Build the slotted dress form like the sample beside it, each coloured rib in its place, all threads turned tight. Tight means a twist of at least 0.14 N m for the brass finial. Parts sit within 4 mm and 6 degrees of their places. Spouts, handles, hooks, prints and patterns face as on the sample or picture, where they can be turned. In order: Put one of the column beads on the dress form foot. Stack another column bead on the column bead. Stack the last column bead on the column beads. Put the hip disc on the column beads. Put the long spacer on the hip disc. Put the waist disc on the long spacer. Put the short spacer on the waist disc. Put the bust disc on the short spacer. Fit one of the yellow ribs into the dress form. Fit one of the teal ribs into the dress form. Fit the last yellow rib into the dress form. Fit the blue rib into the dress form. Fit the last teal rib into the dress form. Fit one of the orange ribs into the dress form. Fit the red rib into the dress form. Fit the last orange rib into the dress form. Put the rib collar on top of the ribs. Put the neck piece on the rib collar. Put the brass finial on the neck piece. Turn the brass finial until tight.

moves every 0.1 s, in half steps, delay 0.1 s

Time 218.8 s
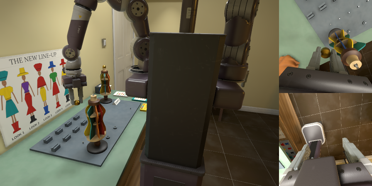C520 R633572473499600499596500473094e612457443 L430582429499600499581501559027e462463437

L560458504500448498500
L560464508500452498500
L558472510500456498500
L552482514500460498500
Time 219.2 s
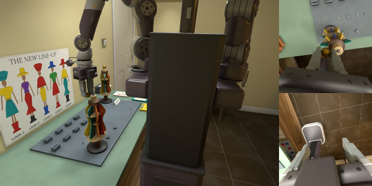C520 R633573473499600499596500473094e612457443 L443573429499600499553501585027e476455439

Re500502500 L543492520500468500500e524484509
L533500523500476500500
L517506523500486500500
L503508520
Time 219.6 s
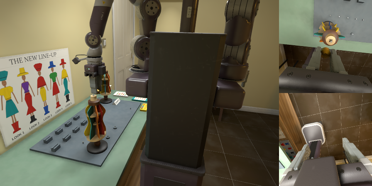C520 R633573473499600499596500473094e612457443 L453571433499600499531501595027e482451441

L500504514
hold
L500498500
hold
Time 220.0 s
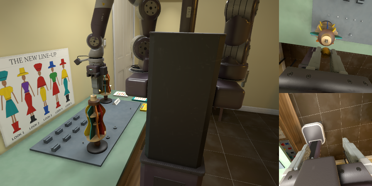C520 R633573473499600499596500473094e612457443 L453572436499600499529501596027e481452442

hold
hold
hold
L498500500
hold
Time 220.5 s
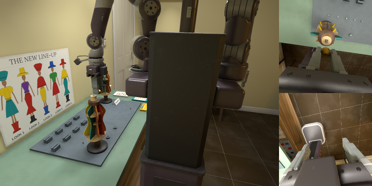C520 R633573473499600499596500473094e612457443 L453572436499600499529501596027e481452442

hold
hold
L494498502
L486498504
L478496507502500500500
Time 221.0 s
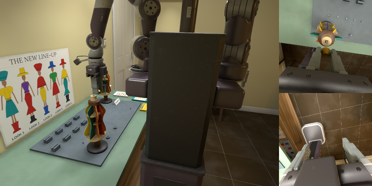C520 R633573473499600499596500473094e612457443 L452572436499600499529501596027e481452442

L472498507502500502500
L478502505
L488506504
L496508502
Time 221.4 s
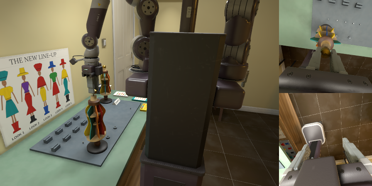C520 R633573473499600499596500473094e612457443 L447572437499600500529500596027e478453442

L500508500
L502508500
L502508500
hold
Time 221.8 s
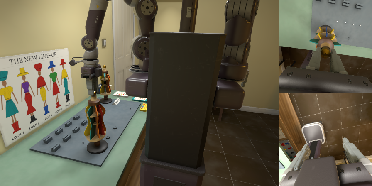C520 R633573473499600499596500473094e612457443 L446574438499600500529500596027e475454442

hold
hold
L502504500500512500500
L502504500500528500500
L502504500500554500500
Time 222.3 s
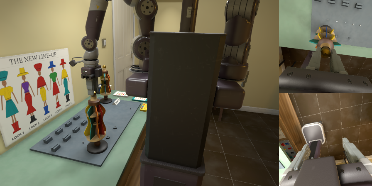C520 R633573473499600499596501473094e612457443 L446574438498600500532500595027e475454442

L502504500500580498500
L504504500500600498500
L504504498500610498500
L504504498500616498500
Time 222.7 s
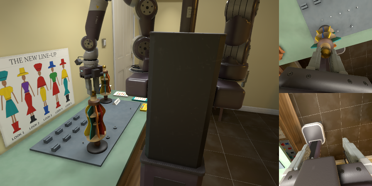C520 R633573473499600499596501473094e612457443 L446574438499600501576500565027e475454442

L504504498500616498500
L502504498500616500500
L502504498500616500500
L502504498500616500500
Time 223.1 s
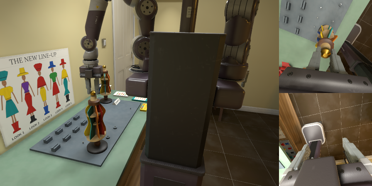C520 R633573473499600499596500473094e612457443 L446574438500600501599500487027e475454442

L502504498500618500500
L502504498500618500500
L502504498500616500500
L502504498500616500500
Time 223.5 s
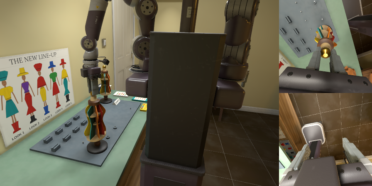C520 R633573473499600499596500473094e612457443 L446574438500600500555500417027e475454442

L502504498500616500500
L500504498500616500500
L500504498500616500500
L500504498500616500500
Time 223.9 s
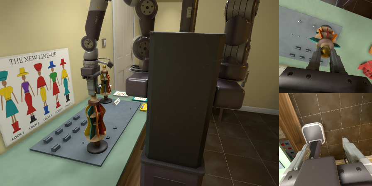C520 R633573473499600499596501473094e612457443 L446574438500600500474500403027e475454442

L500504500500618500500
L500504500500618498500
L502504500502616498500
L502504500502616500500
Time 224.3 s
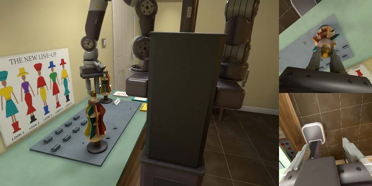C520 R633573473499600499596501473094e612457443 L446574437500600500410500456027e475454442

L502504500500616500500
L502504500500616500500
L502504500500614500500
L502504500500606500500
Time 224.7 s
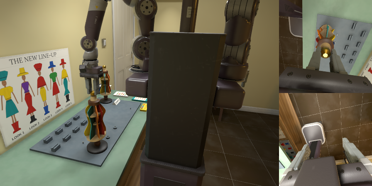C520 R633573473499600499596500473094e612457443 L446574437500600500408500538027e475454442

L502504500500594500500
L502504500502568500500
L502504500502542500500
L502504500500522498500
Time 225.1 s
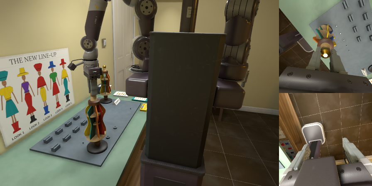C520 R633573473499600499596501473094e612457443 L446574438500600500451500587027e474454442

hold
hold
L502502500500500500500
L502502500500500500510
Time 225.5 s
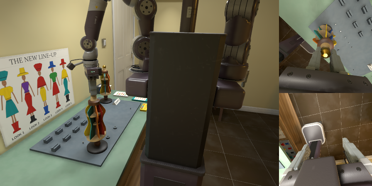C520 R633573473499600499596501473094e612457443 L446574438500600500459500591027e474454442

hold
L502500500
hold
L502498500500498500500
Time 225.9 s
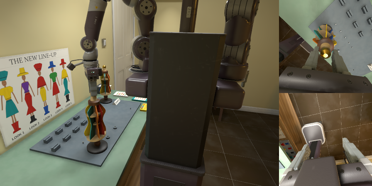C520 R633572473499600499596500473094e612457443 L446575438500600500459500591037e474454442

L502498500500488500500
L502498500500472500500
L500500500500444500500
L500500500498418500500
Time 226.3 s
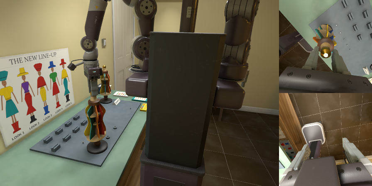C520 R633572473499600499596500473094e612457443 L446575438500600500446500584037e474454442

L500500500498400500500
L502498500500390500500
L502498500500384500500
L502500500498382500500
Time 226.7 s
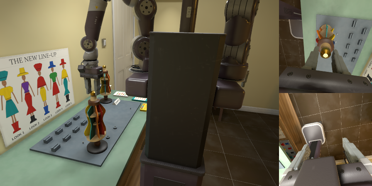C520 R633572473499600499596500473094e612457443 L446575438500600500403500524037e474454442

L502500500498382500500
L502500500500384500500
L500498500500384500500
L500498500500382500500
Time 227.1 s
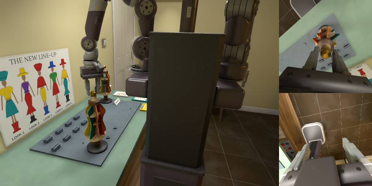C520 R633573473499600499596500473094e612457443 L447575437500600500419500442037e474454442

L502500500500382500500
L502500500500384500500
L502498500500384498500
L500498500500382498500
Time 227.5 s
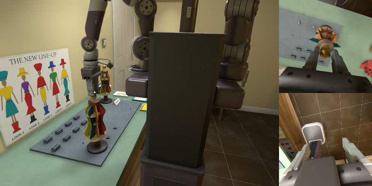C520 R633573473499600499596500473094e612457443 L447575437500600500491500400037e474454442

L500500500498382500500
L500500500498384500500
L502498502498384500500
L500498502500382500500
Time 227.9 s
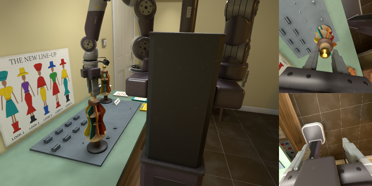C520 R633573473499600499596500473094e612457443 L447575437501600500570500429037e474454442

L500498502500382500500
L500500500498384500500
L500500500498384500500
L500498500498384500500
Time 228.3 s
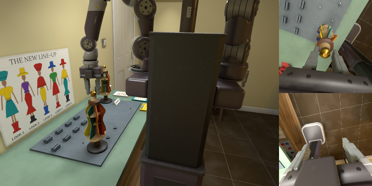C520 R633573473499600499596500473094e612457443 L447575438501600500600499507037e474454442

L502498500500392500500
L502498500500406502500
L500500500498432502500
L500500500498458500463
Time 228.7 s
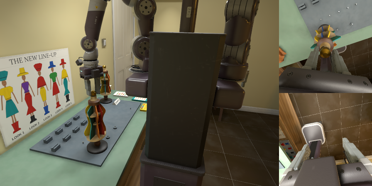C520 R633573473499600499596500473094e612457443 L447575438500600500568500573037e474454442

L500498500500480500500
hold
hold
L500498502500504500500
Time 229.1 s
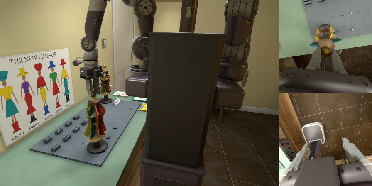C520 R633572473499600499596500473094e612457443 L446575438500600500558500582027e474454442

L500498502500514500500
L502498500500528500500
L502498500500556500500
L502498502502582500500
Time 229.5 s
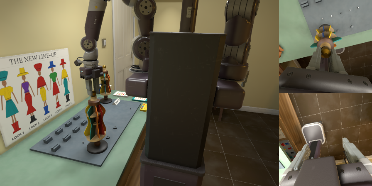C520 R633572473499600499596500473094e612457443 L446575437500600500570500572027e474454442

L502498502502600500500
L502498500502612500500
L502498502502616500500
L502498502500616500500
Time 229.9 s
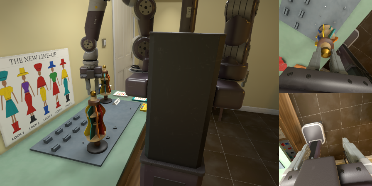C520 R633572473499600499596500473094e612457443 L446575437500600500600500504027e474454442

L504498500500618500500
L504498500502618500500
L502498500502618498500
L502498500500618498500
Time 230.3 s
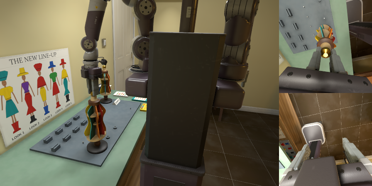C520 R633572473499600499596500473094e612457443 L446575438500600500568500426027e474454442

L504498500500618500500
L504498500502618500500
L504498500502618500500
L502500500500616500500
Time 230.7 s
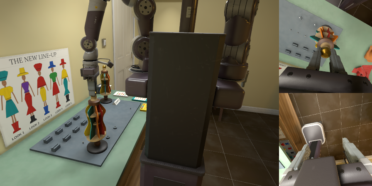C520 R633572473499600499596500473094e612457443 L446575438500600500487500401027e474454442

L502500500500616500500e506504500
Re502500500 L502500500502618500500
L502500498502618500500
L502500498500618498500
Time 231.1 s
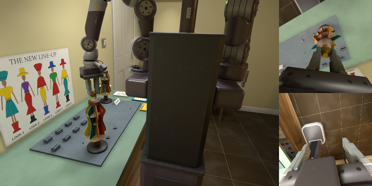C520 R633572473499600499596500473094e612457442 L446575438500600500416500446027e474454442

L502500498500618498500
L502500498500618498500
L502500498500616500500
L502500498500614500500
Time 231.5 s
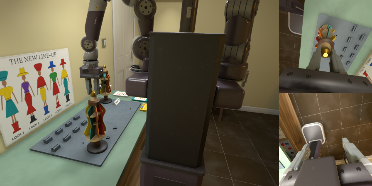C520 R633573473499600499596500473094e612457443 L446575438500600500404500529027e474454442

L500500498500608498500
L500500498500596498500e504504500
Re500502500 L500500498500570500500
L500500498500542500500
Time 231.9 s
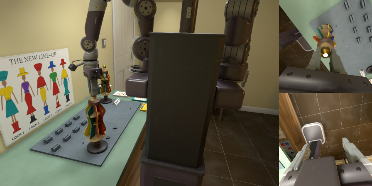C520 R633573473499600499596500473094e612457443 L446575438500600500449500586027e474455442

L500500498500520500500
hold
hold
L500498500
